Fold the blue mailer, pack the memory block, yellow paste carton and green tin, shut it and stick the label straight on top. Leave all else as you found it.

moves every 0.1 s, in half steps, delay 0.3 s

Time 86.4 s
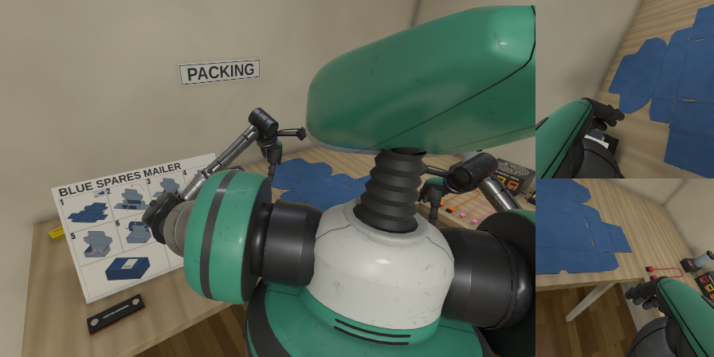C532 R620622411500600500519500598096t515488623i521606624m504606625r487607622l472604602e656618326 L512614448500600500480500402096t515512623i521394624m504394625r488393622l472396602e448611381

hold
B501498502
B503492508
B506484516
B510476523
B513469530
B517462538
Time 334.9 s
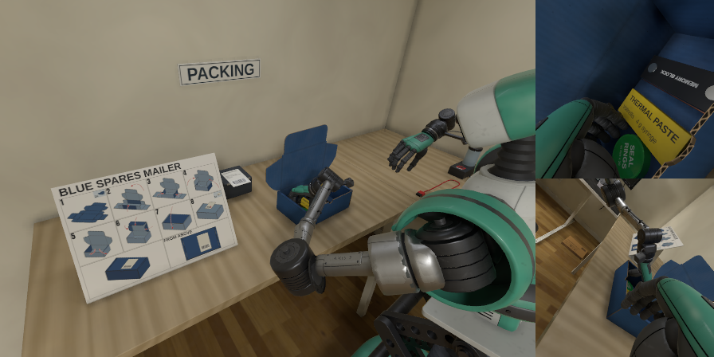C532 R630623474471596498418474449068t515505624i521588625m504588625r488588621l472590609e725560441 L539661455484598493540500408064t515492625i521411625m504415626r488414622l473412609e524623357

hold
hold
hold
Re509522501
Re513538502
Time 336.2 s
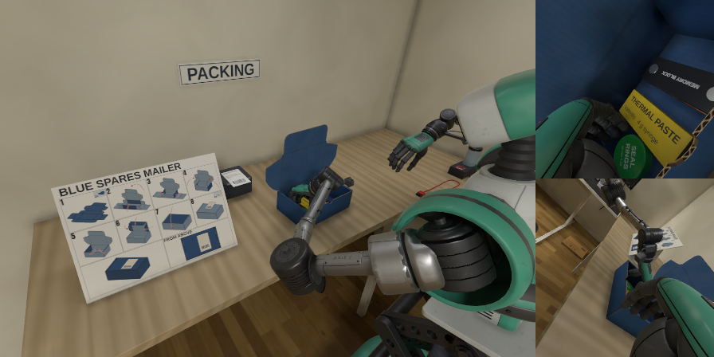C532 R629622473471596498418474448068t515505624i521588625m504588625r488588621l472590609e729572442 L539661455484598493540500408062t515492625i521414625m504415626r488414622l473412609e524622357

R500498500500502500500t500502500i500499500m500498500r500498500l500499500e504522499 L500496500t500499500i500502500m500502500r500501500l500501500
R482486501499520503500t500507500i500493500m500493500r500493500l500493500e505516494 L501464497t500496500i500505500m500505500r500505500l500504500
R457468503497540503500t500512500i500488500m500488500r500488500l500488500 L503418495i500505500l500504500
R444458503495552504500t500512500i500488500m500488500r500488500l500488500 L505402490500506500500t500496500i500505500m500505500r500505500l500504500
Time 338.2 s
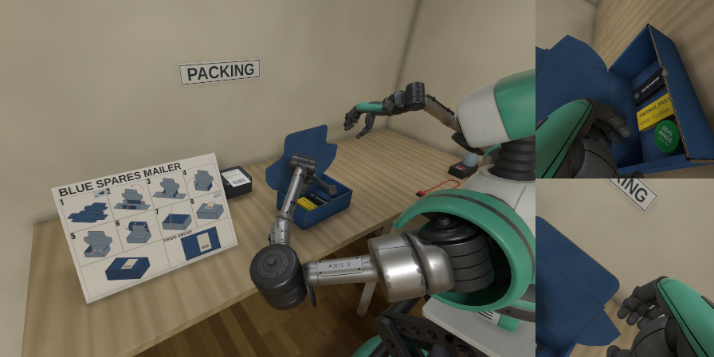C532 R577590479479595523436468570034t515523624i521571625m504571626r488572622l472574609e680590476 L533639448471593524442503419044t515482624i521423625m504424625r488423622l473421610e514610339

R389474513501502502500 L497500497501514502500
R423484509
R470494503
hold
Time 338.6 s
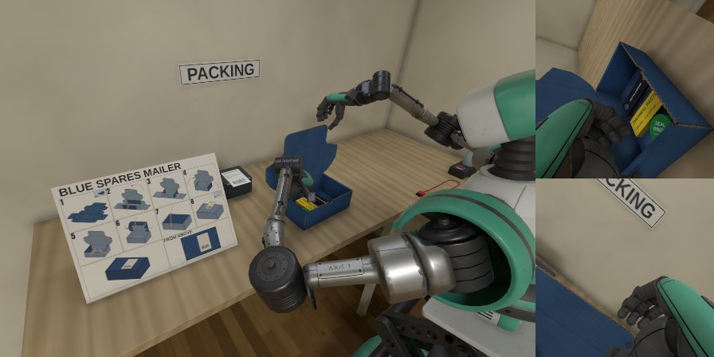C532 R552584482480595524438469572034t515523624i521571625m504571626r488572622l472574609e654585476 L530639447475591534421500439044t515482624i521423625m504424625r488423622l473421610e513609337

hold
hold
hold
hold
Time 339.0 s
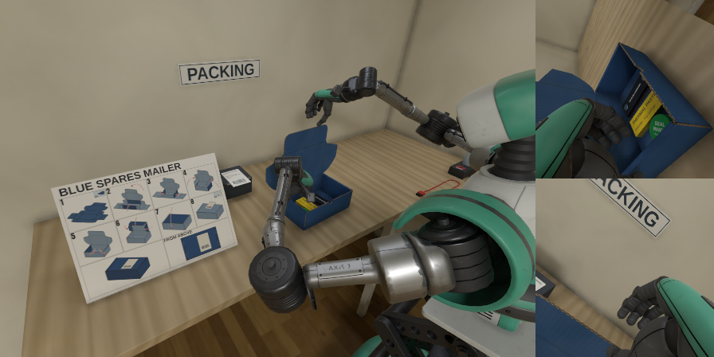C532 R546582482479595524439468572034t515523624i521571625m504571626r488572622l472574609e645583473 L530639447474591534421500439044t515482624i521423625m504424625r488423622l473421610e513609337

R498502501
hold
R500500500
L500500500
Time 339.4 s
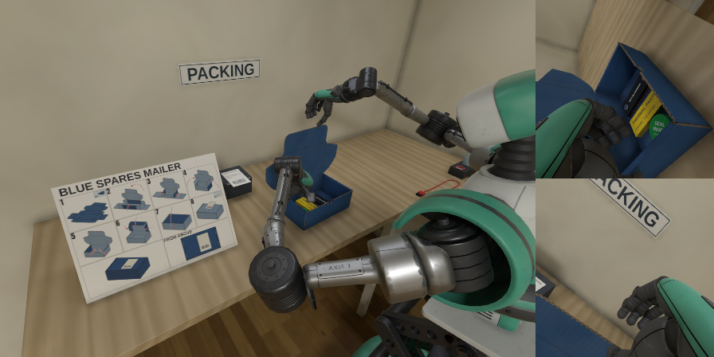C532 R545582483479595524439468572034t515523624i521571625m504571626r488572622l472574609e645583473 L530639447474591534421500439044t515482624i521423625m504424625r488423622l473421610e513609337

hold
R502504499t500505500i500496500m500495500r500496500l500495500 L500506500t500496500i500504500m500504500r500505500l500503500
R503516503m500494500r500495500 L500518500t500495500m500505500
R506526505t500505500i500496500m500494500r500495500l500495500 L500530500i500504500r500505500l500504500
R506530505t500505500i500496500m500494499r500495500l500495500 L498534501t500496500i500504500m500505500r500505500l500504500
R506532506i500496500m500494500r500495500l500495500 L497534499t500497500i500504500m500504500r500505500l500504500
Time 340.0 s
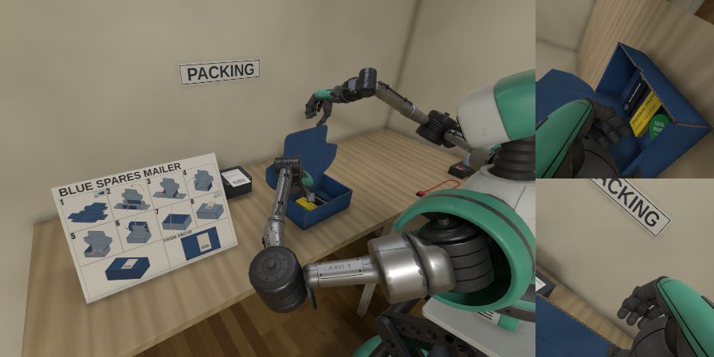C532 R545583483479595524439468572032t515523624i521571625m504571626r488572622l472573609e646583473 L530640447474591534421500439043t515482624i521424625m504425625r488424622l473421610e513609337

R506530505502500499500t500504500i500496500m500494500r500495500l500495500e516510504 L499534498t500497500i500504500m500505500r500506500l500504500
R505524503t500504500i500496500m500495500r500495500l500495500 L500528500t500496500i500504500m500505500r500506500l500504500
R504514501503500501500t500504500i500496500m500494500r500495500l500495500 L500514500t500496500i500504500m500505500r500505500l500504500
R504508499503500503500t499504500i500496500m500494500r500495500l500495500 Lt500496500i500504500m500505500r500506500l500505500
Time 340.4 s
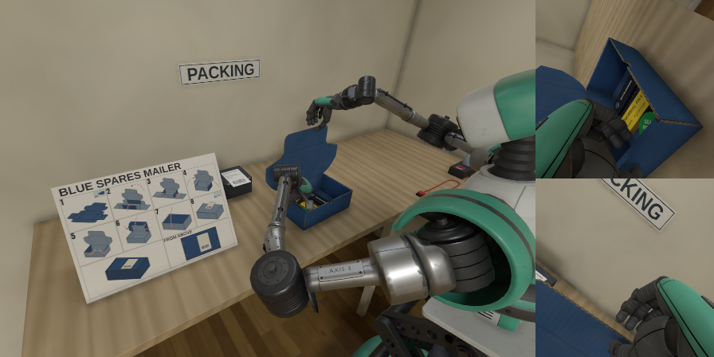C532 R546589484479595524439468572019t515530624i521565625m504563625r488565622l472566609e648587474 L530647447474591534421500439031t515476624i521430625m504431625r488431622l473426610e514612336

R502502499503500503500t499505500i500495500m500495500r500495500l500495500 Lt500496500i500504500m500505500r500506500l500505500
R502502499505500503500t500505500i500495500m500494499r500495500l500495500 Lt500496500i500504500m500505500r500506500l500506500
R503500497506500505500t500505500i500495500r500495500l500495500 Lt500496500i500504500m500505500r500506500l500506500
R505500494509500510500t500502500i500495500m500499500r500495500l500496500 Lt500496500i500504500m500505500r500506500l500506500
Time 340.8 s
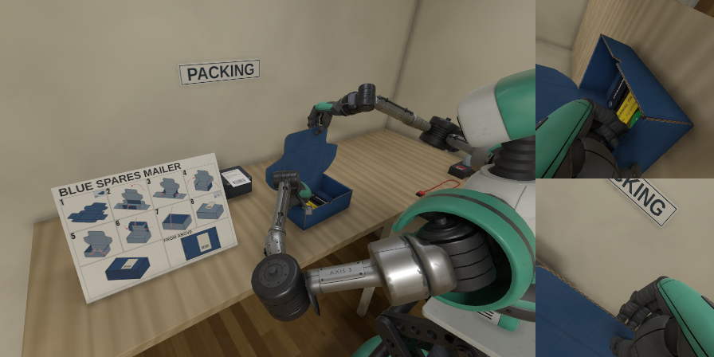C532 R547593484478594526439466571009t515534625i521561625m504556626r488559622l472560609e650588475 L530651447474591534421500439022t515472624i521434625m504437625r488437622l472431610e515613336

R506502492520500517500t500500499i500495500l501499500 Lt499496500i500504500m500505500r500503500l500506500
R511506488528500523500t500506498i500499499m500498499r500495500l501499500 L500500500t499496500i500504500m500501500r500500499l500506500
R514510485536502529500t501515496i499496498m500496498r500498499l501498499 Lt499500500i500505500m500499500l500506500
R517516480540502534500t502522492i499493496m500494497r500497499e540534502 Li500505500l500505500
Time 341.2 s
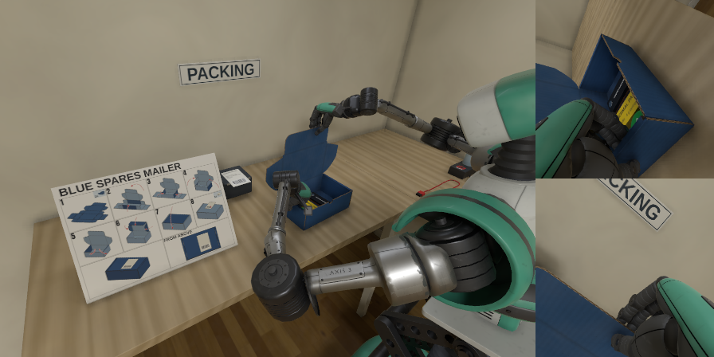C532 R547593484474592530440460570002t515537625i521555625m504553626r487553622l472555610e652590475 L530650447474591534421500439012t516468624i521439625m504443625r488444622l472439610e515613336

R520528475540500536500t502525490i499490496m501493497r501495498e539540498 Lt500501500i500503500
R520538477540500536500e534548494 Lt501491498i500503499m500503499
R517552480540502534500t502522491r501494497e526554490 Lt502483495i499507497m500506498r500502499
R510564486540502534500t502521492m500492496r501493497e517556486 Lt503477491i499511495m500507497r500503499
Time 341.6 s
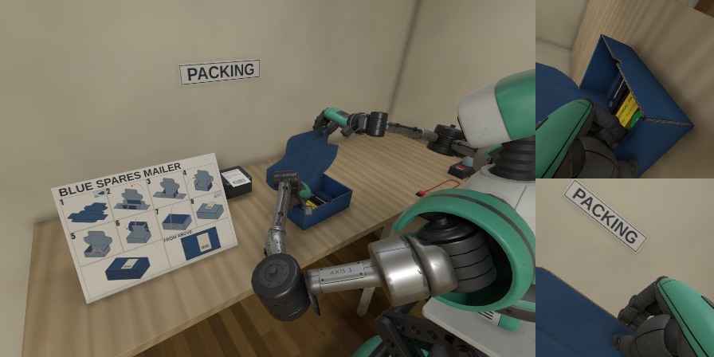C532 R550593481457574551452433556000t515538625i521554625m504552626r487553623l472557610e660596476 L530650447474591534421500439009t515467625i521443626m504442626r488443622l472446610e515613336

R506568492537500532500t502519492i499489495m500491495r502492496e508554485 Lt502479492
R502568499532500530500e499548484 Li500511495m501507497
R497566505527502525500e489542485 Lr500503499
R495556506520500519500i500492497r501495497
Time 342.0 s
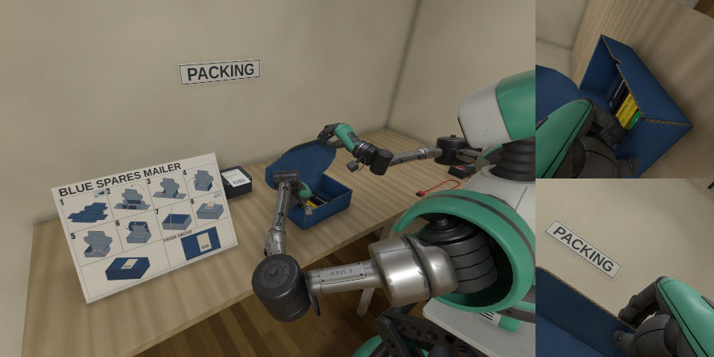C532 R553600477441542569472409532000t515541624i521554625m504553626r486553623l472556609e666605474 L530650447474590534421500439005t515464624i521444625m504444626r488443622l472447610e515613336

R497536505511500509500
L500500500
Rt502522491r500497498
hold
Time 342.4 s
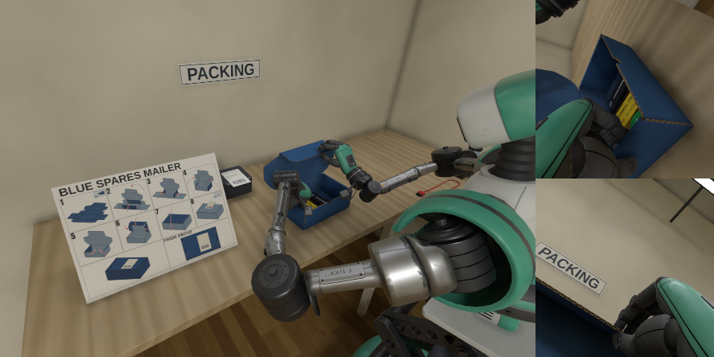C532 R553610477436515575490401511000t515539624i520552624m503553626r488552622l473553609e665614471 L530650447474590534421500439005t515464624i522444625m504444625r487444622l472447610e515613336

R500500500500500500500
hold
hold
hold
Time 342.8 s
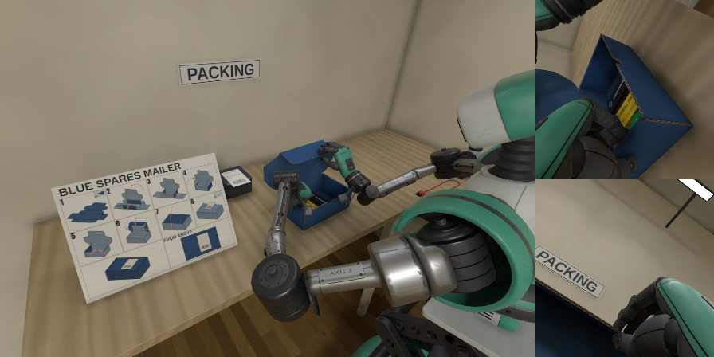C532 R553611477435512575491401509000t515539624i521552624m503554626r487552621l473553609e664615471 L530650447474590534421500439005t515464624i522444625m504444625r487444622l472447610e515613336

Rt501515494i499495498m501494497r501498499 Lt501485495i499507497m500505498
Rt500505499i500498500m500498500r500499500 Lt500496499i500502500m500502500r500501500
Rt500499500i500501500m500501500r500501500l500501500 Lt500501500i500499500m500499500r500499500l500499500
Rt500499500i500501500m500501500r500501500l500502500 Lt500501500i500499500m500499500r500498500l500498500
Rt500498500i500502500m500502500r500502500l500503500 Lt500502500i500498500m500498500r500498500l500497500
Rt500498500i500502500m500502500r500502500l500503500 Lt500502500i500498500m500497500r500497500l500497500
Rt500494500i500507500m500508500r500505499l500507500 Lt500506500i500494500m500492500r500493500l499492500
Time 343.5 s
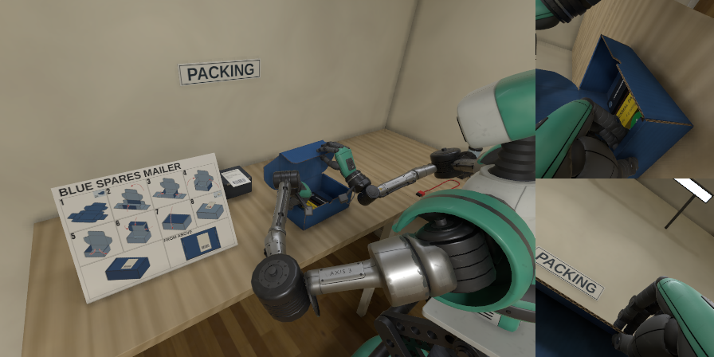C532 R553611477435512575492401508001t515538625i521553625m503554626r487553622l473553609e665614471 L530650447474590534421500439007t515465624i522444625m504443626r487443622l472447610e515613336

R499502503t500489500i500514500m500515500r500511499l500510500 Lt500511500i500488500m500488500r500490500l500484500
Rt501485500i500521499m501516499r500517499l499515501 Lt500515500i500484500m500485500r500484500l500484500
Rt501483500i500526498m501519498r501520499l498519501 Lt500517500i499482500m500484500r500482500l500481500
Rt500482500i500522499m501517499r501523498l499519501 Lt501516500i499483500m500484500r501486500l501481500
